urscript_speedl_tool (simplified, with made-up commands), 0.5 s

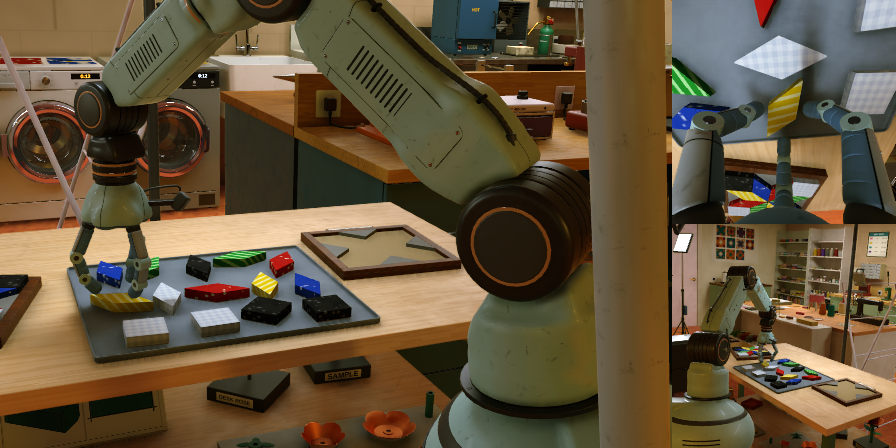R -294 419 1073, 1 100 -1, -21 -1 -98, 51, tips 0 -34 147, 29 17 147, -29 17 147. Base. Camera 1314, 1 29 96, 100 -4 0

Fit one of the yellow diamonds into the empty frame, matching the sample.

speedl(in_tool([0.001, 0.001, 0.035, 0.00, 0.00, -0.05]), a=5)
rq_move(164)
set_thumb([0.000, 0.000, 0.000])
set_index([0.000, 0.000, 0.000])
set_middle([0.000, 0.000, 0.000])
set_base([0.000, 0.000, 0.000])
